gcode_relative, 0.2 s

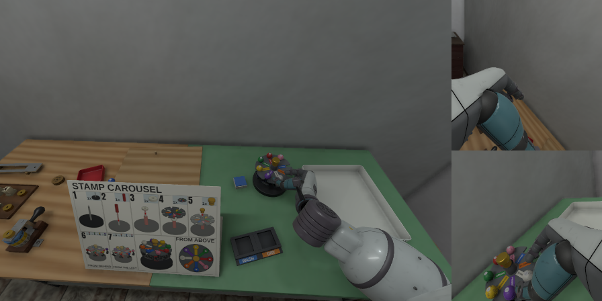R 535 -317 127, 77 28 -57, 31 -95 -4, 24, tips 22 27 153, 23 89 154, 9 54 92. L 536 504 559, 54 -55 -64, -69 -72 5, 83, tips 21 14 152, 22 -126 154, 8 -54 93. Base. Head -13 45. Camera 178 -18 677, 69 -16 -71, -22 -97 0

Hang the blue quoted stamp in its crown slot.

T1 G91 G1 X2.4 Y2.9 Z24.5 A-0.4 B0.1 C1.5 S23.8
T2 G91 G1 X0.0 Y0.0 Z0.0 A0.0 B0.0 C0.0 S83.7
